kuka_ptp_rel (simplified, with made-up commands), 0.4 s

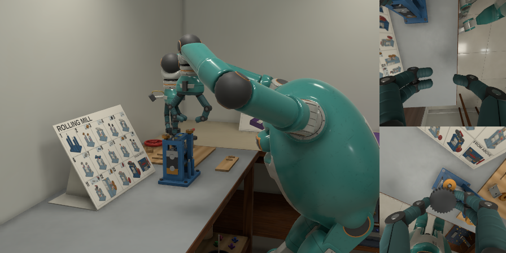R joints 131 40 -77 86 -71 96 -33, 488 6 1009, -1 -1 -100, 30 -95 1, 43, tips 0 -31 145, 12 28 146, -12 29 146. L joints 126 79 -63 113 -61 107 -132, 410 210 1076, 0 1 -100, -93 36 1, 34, tips 0 26 130, 12 -25 130, -12 -25 130. Torso joints 392. Base. Camera 313 1592 1369, 7 -97 -22, -100 -7 -1

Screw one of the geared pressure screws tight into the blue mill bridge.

R: PTP_REL {A1 3.76, A2 0.62, A3 -5.53, A4 0.09, A5 3.61, A6 -3.58, A7 49.38}
R: GRIP(27.5)
R: SET_middle({middle_x 0.0, middle_y -1.8, middle_z 0.1})
L: PTP_REL {A1 0.15, A2 0.01, A3 0.06, A4 -0.02, A5 0.08, A6 0.10, A7 0.06}
L: GRIP(34.4)
